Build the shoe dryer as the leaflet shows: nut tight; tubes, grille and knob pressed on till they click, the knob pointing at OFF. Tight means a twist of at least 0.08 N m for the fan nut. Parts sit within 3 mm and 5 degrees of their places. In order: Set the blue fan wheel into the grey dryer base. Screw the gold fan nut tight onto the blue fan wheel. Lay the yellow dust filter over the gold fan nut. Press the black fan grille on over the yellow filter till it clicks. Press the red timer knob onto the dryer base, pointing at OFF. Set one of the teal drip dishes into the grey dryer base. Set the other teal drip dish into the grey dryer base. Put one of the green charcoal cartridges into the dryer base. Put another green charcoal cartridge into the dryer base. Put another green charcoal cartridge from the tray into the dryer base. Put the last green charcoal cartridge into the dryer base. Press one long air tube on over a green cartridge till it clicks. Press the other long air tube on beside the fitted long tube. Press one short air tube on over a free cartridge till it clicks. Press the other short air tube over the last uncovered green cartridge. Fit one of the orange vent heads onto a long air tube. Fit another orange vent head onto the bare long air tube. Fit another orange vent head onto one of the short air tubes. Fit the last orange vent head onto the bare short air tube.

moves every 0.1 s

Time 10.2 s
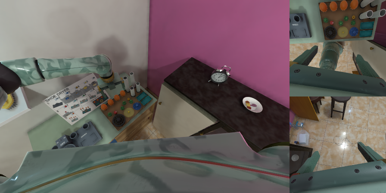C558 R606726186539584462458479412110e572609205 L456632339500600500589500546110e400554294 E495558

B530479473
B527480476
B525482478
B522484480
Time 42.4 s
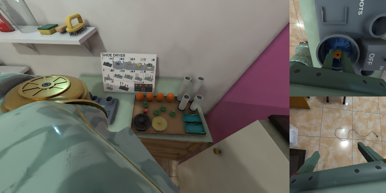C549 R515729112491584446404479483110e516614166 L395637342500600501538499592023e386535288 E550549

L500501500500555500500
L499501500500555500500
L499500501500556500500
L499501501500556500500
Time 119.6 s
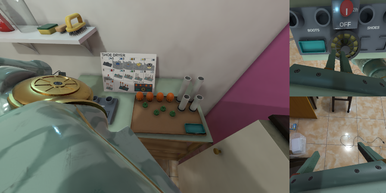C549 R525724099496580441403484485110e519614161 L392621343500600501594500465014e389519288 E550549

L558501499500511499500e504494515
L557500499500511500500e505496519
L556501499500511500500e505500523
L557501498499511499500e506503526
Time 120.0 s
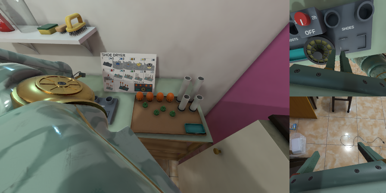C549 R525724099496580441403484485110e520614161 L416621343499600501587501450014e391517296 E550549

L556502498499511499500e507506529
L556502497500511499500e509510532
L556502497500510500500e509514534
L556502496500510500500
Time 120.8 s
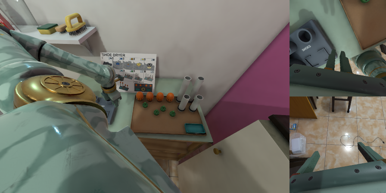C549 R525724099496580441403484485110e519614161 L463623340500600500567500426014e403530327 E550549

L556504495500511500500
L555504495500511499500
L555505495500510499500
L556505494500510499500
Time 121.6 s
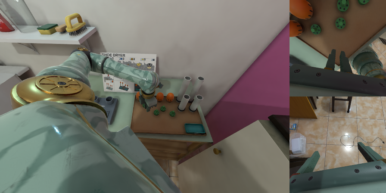C549 R525724099496580441403484485110e520614160 L510628335499600500541500409014e441559351 E550549

L555506492500511499500
L555507491500510500500
L555507491500510500503
L555508491500511499500
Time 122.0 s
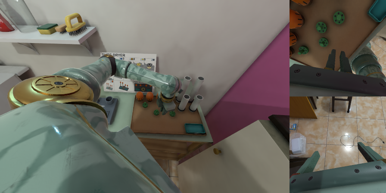C549 R525724099496580441403484485110e519614160 L533631332499600500527500404017e465567352 E550549

L555508491500511499500
L554508491501511499500
L554508491501510499500
L555508491500510499500
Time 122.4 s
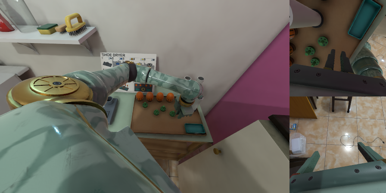C549 R525724099496580441403484485110e519614161 L555634328499600500512500401017e487571346 E550549

L554510491500510499500
L551512491500510499500
L542515493500508499500
L527516496500505499500
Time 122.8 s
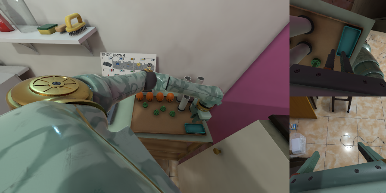C549 R525724099496580441403484485110e519614161 L576639324499600500498500400017e506574335 E550549

L514515498500503499500
hold
L501503501
L499500501501500499500
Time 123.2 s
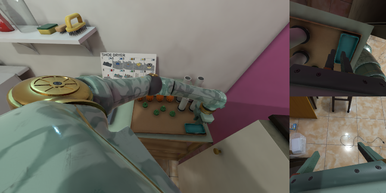C549 R525724099496580441403484485110e519614161 L580643323499600500495500400017e510576331 E550549

hold
hold
L499508500
L499516500
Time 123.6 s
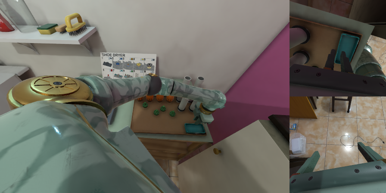C549 R525724099496580441403484485110e519614161 L580644323500600501495501400017e509576331 E550549

L499519500
L499517500
L500510500
hold
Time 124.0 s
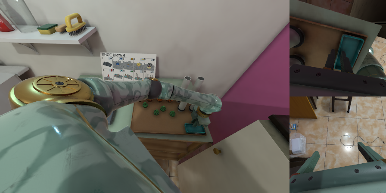C549 R525724099496580441403484485110e519614161 L580650323500600500495500400017e510580329 E550549

L500500500
L499500500499500500483
hold
hold
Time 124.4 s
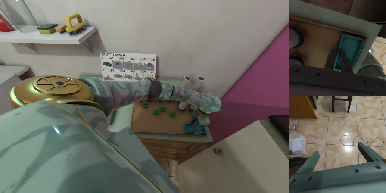C549 R525724099496580441403484485110e519614161 L579651323500600500495500400017e509580329 E550549

hold
hold
hold
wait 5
L500499499
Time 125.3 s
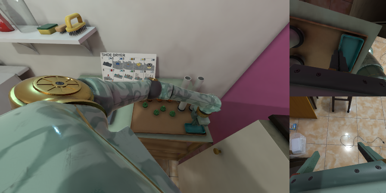C549 R525724099496580441403484485110e519614161 L579651323500600500495500400002e509580329 E550549

hold
hold
hold
L499490500
L497480501
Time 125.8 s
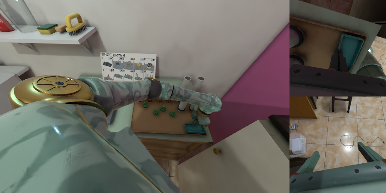C549 R525724099496580441403484485110e519614160 L579649323500600500495500400002e509579329 E550549

L488471505501500499500
L477468510
L465470515
L457475519500500501500
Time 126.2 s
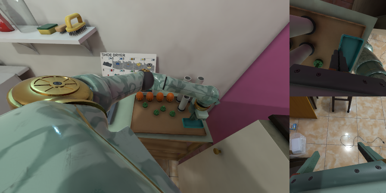C549 R525724099496580441403484485110e519614161 L571637327501600501495501400002e500574339 E550549

L452479521501500500500
L451481521
L450483519501500500500
L449484518
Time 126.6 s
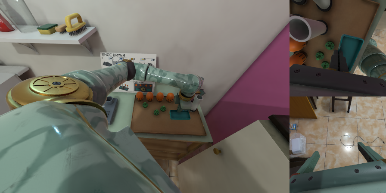C549 R525724099496580441403484485110e519614160 L551629335503600503495503400002e480569349 E550549

L447486517501500501500
L446488516501500500500
L446490514501500500500
L446492512501500500500
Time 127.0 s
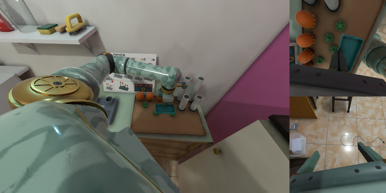C549 R525724099496580441403484485110e519614160 L530623342503600505495505400002e457563353 E550549

L445494510
L444496508501500500500
L444497507
L444499506501501500500
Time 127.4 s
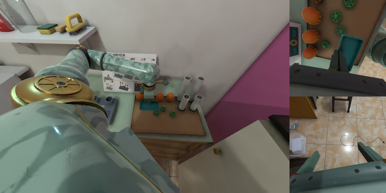C549 R525724099496580441403484485110e519614160 L507622346504600507495507400002e434555349 E550549

L444501504501501500500
L444503503501500500500
L445504501501500500500
L445505499501500500500
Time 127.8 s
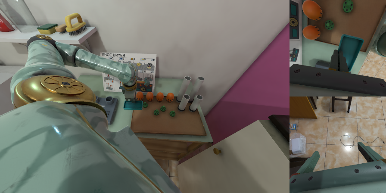C549 R525724099496580441403484485110e519614161 L484623347505600508494509401002e414542339 E550549

L446507498501500499500
L446508498501500499500e472469466
L446508497
L446509496501500500500
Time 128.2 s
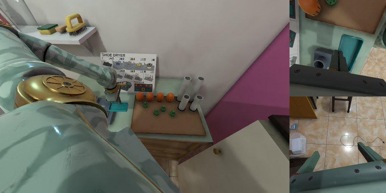C549 R525724099496580441403484485110e520614160 L461626347506599510494510401002e402529325 E550549

L446511495501500500500
L447511496501500499500e488482472
L449513496
L455516496501500500500
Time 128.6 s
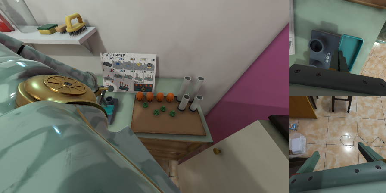C549 R525724099496580441403484485110e520614161 L439631345507599511494512401002e397521314 E550549

L469517497
L483515499
L493509499500500500500
L498503500
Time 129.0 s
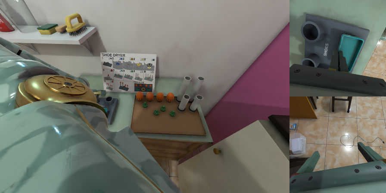C549 R525724099496580441403484485110e520614160 L429638344507599512494512401002e397521314 E550549

hold
hold
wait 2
L501500500
hold
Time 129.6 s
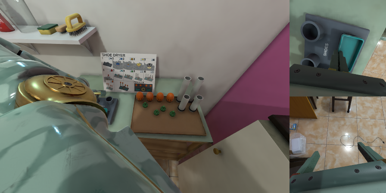C549 R525724099496580441403484485110e520614161 L430638344507599512494513401002e397522314 E550549

hold
hold
L501499500
L502500502
L501501502
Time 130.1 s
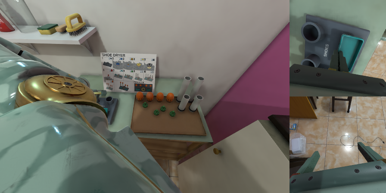C549 R525724099496580441403484485110e520614161 L430638345507599512494513401002e397522314 E550549

L500503501
L500505500501500500500
L500505500
L499503500
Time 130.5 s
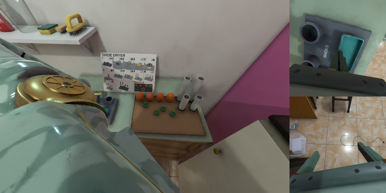C549 R525724099496580441403484485110e520614161 L430640345507599513494513401002e397523315 E550549

L497501500
L496501501
L497501501500500502500
L499501500500500503500
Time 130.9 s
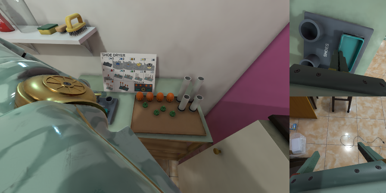C549 R525724099496580441403484485110e520614161 L429640345505599513494513401002e397524315 E550549

L501501499500500504500
L501501498500500503500
L501501497
L500501496499500501500e499502499
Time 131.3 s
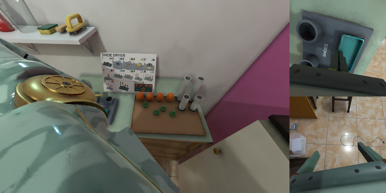C549 R525724099496580441403484485110e520614160 L429641344502599513493513401002e397525316 E550549

L500502497496500501500e502501504
L500503499494500501500
L500503500493500500500
L500503500494500500500
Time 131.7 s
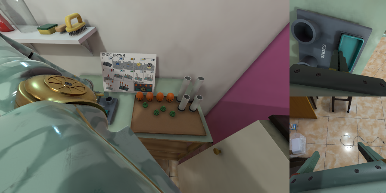C549 R525724099496580441403484485110e519614160 L429642344501600505493505400002e399525319 E550549

L500503501496499500500
L500503501497499500500
L500503501
hold
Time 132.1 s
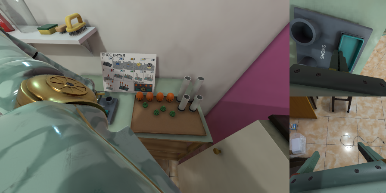C549 R525724099496580441403484485110e519614161 L429643344500600501494501400002e400526321 E550549

L500502500
hold
hold
L500500500500500500500
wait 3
L500500500500500500512
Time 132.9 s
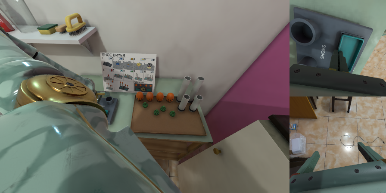C549 R525724099496580441403484485110e519614161 L429643344500600501494501400002e400526321 E550549

hold
hold
hold
L501497500
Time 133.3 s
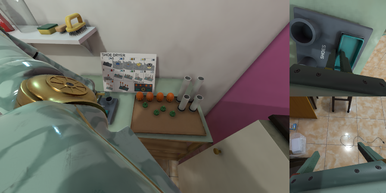C549 R525724099496580441403484485110e519614161 L429643344500600501494501400014e400526321 E550549

L502490500500500499500
L509484500500497499500
L525484500500490500503
L539486501500484500504
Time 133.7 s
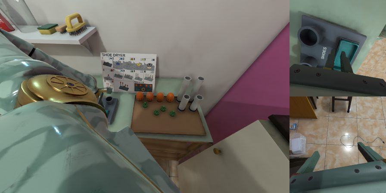C549 R525724099496580441403484485110e520614161 L436637344500600501503501400018e400524320 E550549

L547489501500482500500
L548490501500481500500
L548491501500481500500
L549493501499480500504
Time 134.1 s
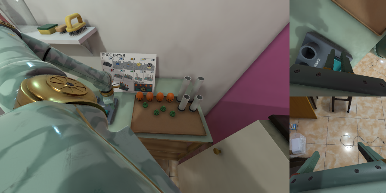C549 R525724099496580441403484485110e519614161 L456633345500600501530501405022e404529327 E550549

L549494501500480500500
L549496500500480500500
L549497500500481500500
L548499501500481500504
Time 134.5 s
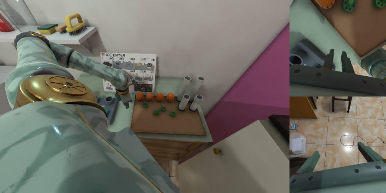C549 R525724099496580441403484485110e519614161 L477631345500600501555501416026e412540337 E550549

L548500501500480500500
L549502501500480499500
L549504501500480499500
L548505501500481500504e541525518
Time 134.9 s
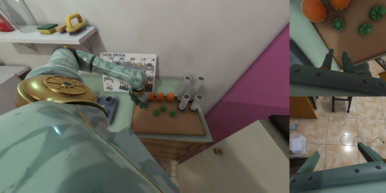C549 R525724099496580441403484485110e519614160 L497633345500600500577500436030e426553346 E550549

L548505500500481500500
L548506501500481500500
L546507500500481500500
L541506500501484499500
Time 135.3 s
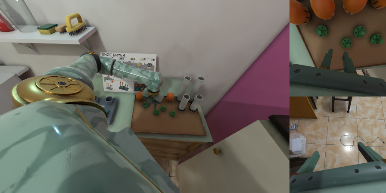C549 R525724099496580441403484485110e519614161 L517635345500600500591500458030e445562351 E550549

L530505500501488499500
L518503500500493499503
L508501500500497500500
L502500500500499500500
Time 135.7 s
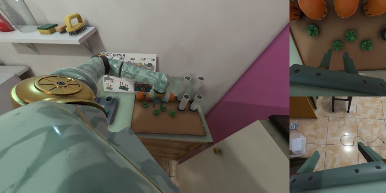C549 R525724099496580441403484485110e519614160 L523636345500600500594500467033e453565352 E550549

hold
hold
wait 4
L499500500
hold
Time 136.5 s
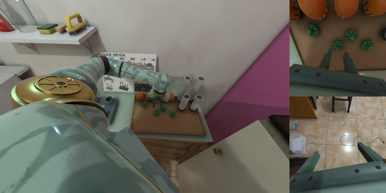C549 R525724099496580441403484485110e519614161 L523636345500600500594500467033e453565352 E550549

hold
hold
L500507500
L501516500
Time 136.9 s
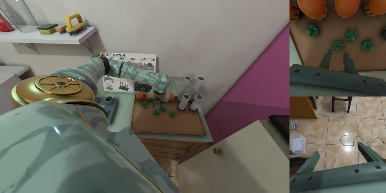C549 R525724099496580441403484485110e519614161 L523638345500600500594500467033e453566352 E550549

L501520500500499500500
L500518500
L500511500500500500500
hold
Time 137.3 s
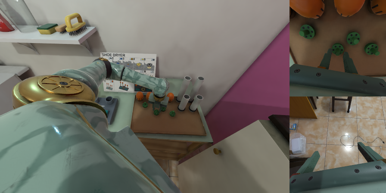C549 R525724099496580441403484485110e519614161 L523645345500600500595500467033e454569351 E550549

hold
L500499500500500500467
hold
hold
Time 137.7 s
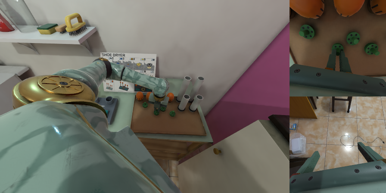C549 R525724099496580441403484485110e519614161 L523645346500600500595500467012e454569351 E550549

hold
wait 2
L500491500
L498481500
L488472499500499500500
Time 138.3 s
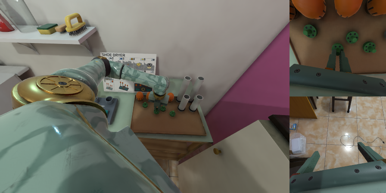C549 R525724099496580441403484485110e519614161 L523640345500600500595500467012e453567351 E550549

L476468498500497500500
L462471496500495500500
L454476494500494500500
L449479493499494501500
